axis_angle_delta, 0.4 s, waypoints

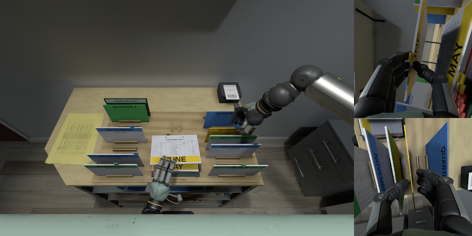R 517 -267 177, 11 29 -95, 99 -4 11, 16, tips 0 -18 145, 23 16 147, 0 16 147, -23 16 146. L 371 34 122, 94 -29 16, 15 -6 -99, 0, tips 0 8 143, 23 -7 146, 0 -7 147, -23 -6 147. Base. Head 0 55. Camera 125 -2 794, 57 0 -82, 0 -100 0

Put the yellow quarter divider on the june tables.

right position: 0.0 0.0 0.0; gripper: 1.6; thumb: 0.0 0.0 0.0; index: 0.0 0.0 0.0; middle: 0.0 0.0 0.0; ring: 0.0 0.1 0.0
left position: 0.1 0.1 -0.8; rotation: -0.34 -0.80 -0.50 3.7; thumb: 0.0 -2.7 -1.7; index: 0.0 1.7 -0.9; middle: 0.0 2.0 -1.0; ring: 0.0 1.9 -1.0
base: 0.0 0.0 0.0
